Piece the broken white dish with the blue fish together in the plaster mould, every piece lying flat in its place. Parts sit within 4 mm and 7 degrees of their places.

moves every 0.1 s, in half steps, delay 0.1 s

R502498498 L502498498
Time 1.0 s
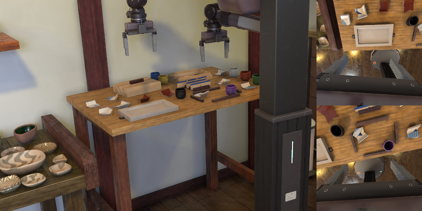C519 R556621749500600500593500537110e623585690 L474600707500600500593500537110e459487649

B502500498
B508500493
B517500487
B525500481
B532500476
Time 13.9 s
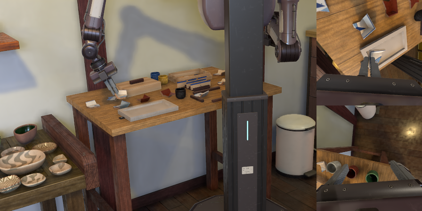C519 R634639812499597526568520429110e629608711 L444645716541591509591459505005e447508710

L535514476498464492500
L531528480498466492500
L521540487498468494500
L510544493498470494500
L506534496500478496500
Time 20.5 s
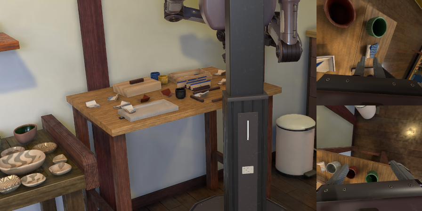C519 R634639812499597526568520429110e629608710 L596653794531587461555450433020e513567783

L506520506502512498500
L500512500500506498500
hold
hold
L498500498502500500500
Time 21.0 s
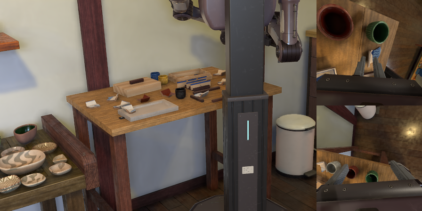C519 R634639812499597526568520429110e629608710 L598657795529586459549450429020e524566784

hold
L496500494
L495512482
L496526470500502500500
L496532472
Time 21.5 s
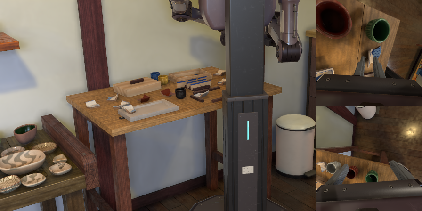C519 R634639812499597526568520429110e629608710 L598659793528587459549450428020e523567783

L499526478
L501516486
L500510492
hold
hold
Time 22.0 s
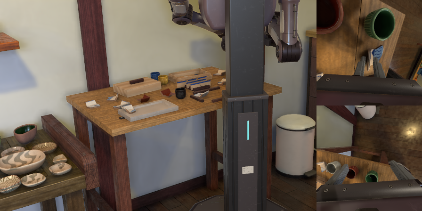C519 R634639812499597526568520429110e629608710 L598665789528587459549450428020e523571781

L498498498500500500480
hold
hold
hold
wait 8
L494498496
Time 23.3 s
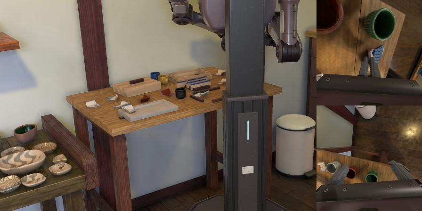C519 R634639812499597526568520429110e629608710 L598665789528587459549450428005e523571781

hold
hold
hold
L498486498
L496472498
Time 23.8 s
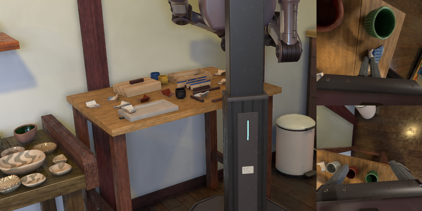C519 R634639812499597526568520429110e629608710 L597665789528587459549450428005e522571781

L490450495
L483434489
L463434480500502500500e441462514
L442446470e427462510
L424468461e414482493
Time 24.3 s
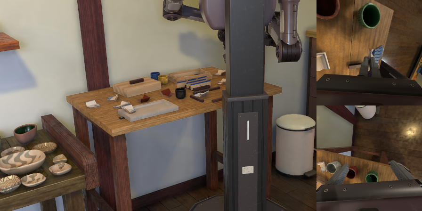C519 R634639812499597526568520429110e629608710 L591650786527587459548451427005e512565784

L413488455498502500500
L409496452
L409498452500502500500
L409500452
L411500453500502500500
